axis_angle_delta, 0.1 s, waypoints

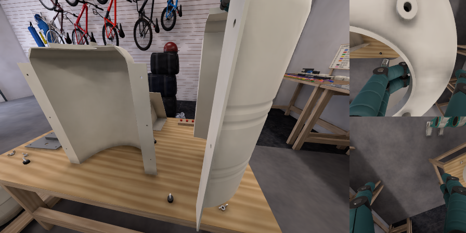R 388 -469 1140, 0 0 -100, 0 100 0, 126, tips 0 -75 146, 12 74 147, -12 74 147. L 547 129 1162, 10 -19 -98, 43 -88 21, 64, tips 0 96 132, 12 15 124, -12 16 124. Base. Head 36 26. Camera 183 54 1076, 73 53 -44, 59 -81 0

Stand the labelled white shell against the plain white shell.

right position: -0.1 0.0 0.0; rotation: -0.28 0.87 -0.42 0.1
left position: -2.2 -1.4 0.3; rotation: 0.00 -0.01 -1.00 9.3; gripper: 4.9; thumb: 0.0 0.0 0.0; index: 0.0 0.4 -0.5; middle: 0.0 0.4 -0.5
base: 0.0 0.0 0.0
head: -0.2 0.0
